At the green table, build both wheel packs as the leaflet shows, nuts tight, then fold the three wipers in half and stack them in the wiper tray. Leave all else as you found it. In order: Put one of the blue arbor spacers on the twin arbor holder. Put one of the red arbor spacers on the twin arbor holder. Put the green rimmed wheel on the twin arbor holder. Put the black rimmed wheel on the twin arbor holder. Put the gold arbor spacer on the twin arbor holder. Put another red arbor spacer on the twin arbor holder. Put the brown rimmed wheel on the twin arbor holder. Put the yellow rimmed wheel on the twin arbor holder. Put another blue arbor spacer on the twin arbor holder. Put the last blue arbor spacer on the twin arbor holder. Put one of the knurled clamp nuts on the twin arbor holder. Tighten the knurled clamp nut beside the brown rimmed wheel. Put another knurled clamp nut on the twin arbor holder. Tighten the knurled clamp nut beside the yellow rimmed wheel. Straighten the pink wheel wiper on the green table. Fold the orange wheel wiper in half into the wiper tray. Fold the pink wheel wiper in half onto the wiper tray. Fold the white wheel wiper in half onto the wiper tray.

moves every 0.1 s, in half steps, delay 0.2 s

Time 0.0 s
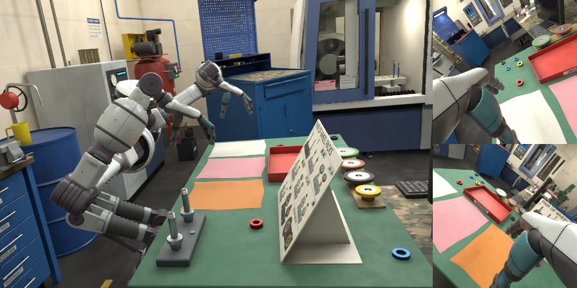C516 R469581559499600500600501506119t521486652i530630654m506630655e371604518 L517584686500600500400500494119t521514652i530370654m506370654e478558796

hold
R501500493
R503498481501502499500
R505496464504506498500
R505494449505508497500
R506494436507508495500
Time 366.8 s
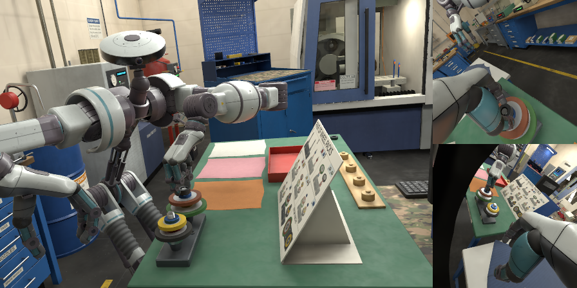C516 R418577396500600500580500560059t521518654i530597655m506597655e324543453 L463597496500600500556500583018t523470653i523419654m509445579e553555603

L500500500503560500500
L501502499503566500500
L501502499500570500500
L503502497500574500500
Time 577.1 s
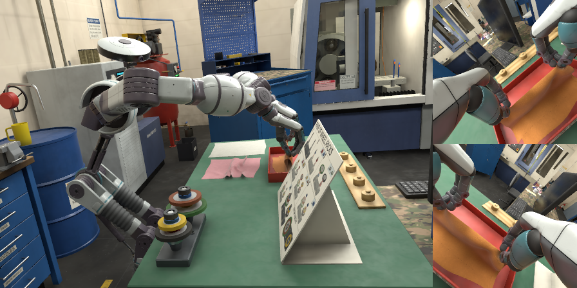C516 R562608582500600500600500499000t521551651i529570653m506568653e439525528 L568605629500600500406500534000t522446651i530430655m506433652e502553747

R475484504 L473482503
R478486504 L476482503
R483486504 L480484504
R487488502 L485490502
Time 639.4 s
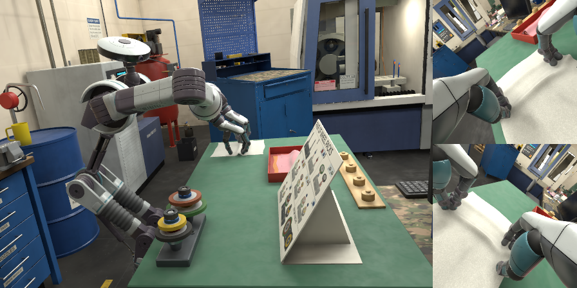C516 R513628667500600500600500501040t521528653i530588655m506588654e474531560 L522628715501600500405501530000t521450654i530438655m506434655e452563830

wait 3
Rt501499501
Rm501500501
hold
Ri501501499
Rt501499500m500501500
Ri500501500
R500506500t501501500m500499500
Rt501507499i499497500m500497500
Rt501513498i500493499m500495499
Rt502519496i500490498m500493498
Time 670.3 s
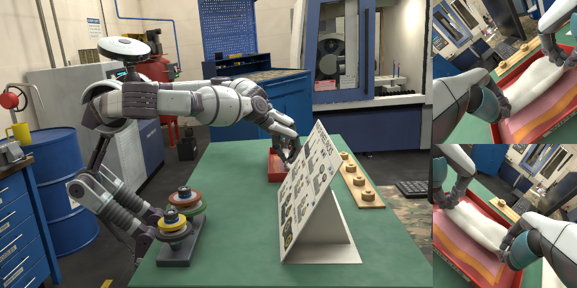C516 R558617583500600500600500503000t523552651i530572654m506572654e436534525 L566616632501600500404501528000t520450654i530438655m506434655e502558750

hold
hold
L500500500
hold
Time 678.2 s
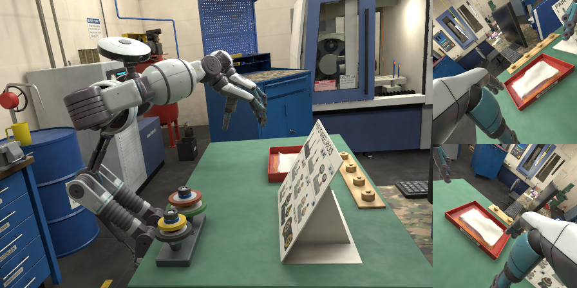C516 R519575579499600500600501503119t521486652i530629654m505630655e400533511 L530574654501600500404501529119t521514652i530370653m506370655e494535777

done
